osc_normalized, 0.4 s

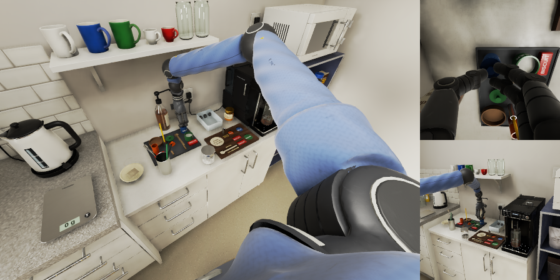R 925 -377 84, 3 0 -100, -100 9 -3, 5, tips 0 -15 176, 15 15 177, -15 10 176. Base. Head -34 44. Camera 126 -53 743, 59 -41 -69, -57 -82 0

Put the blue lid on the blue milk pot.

[-0.018, -0.001, 0.040, 0.002, -0.126, 0.000, 0.73, 0.000, -0.065, 0.002, 0.000, 0.069, 0.001, 0.000, 0.070, 0.003, 0.000, 0.000, 0.000, 0.000, 0.000]
